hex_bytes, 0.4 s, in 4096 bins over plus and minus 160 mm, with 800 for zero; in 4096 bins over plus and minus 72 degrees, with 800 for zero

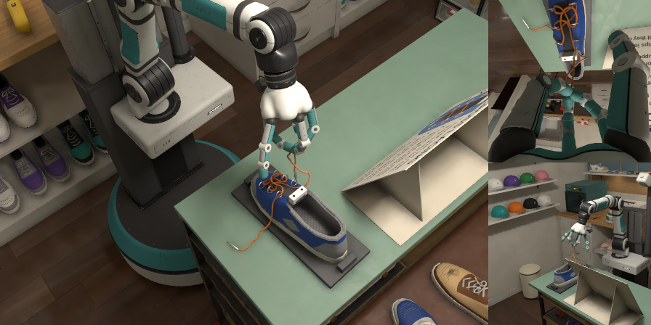R 30 865 640, 14 90 -41, 89 -29 -34, 0, tips 0 -6 135, 89 -29 145, 4 4 136, -7 5 134, -89 -29 145. Base. Camera 1114, -7 81 58, 100 8 0

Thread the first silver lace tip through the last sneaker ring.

81981A8118277EC501FFF800800800800800800800800800800800800800800800800800800
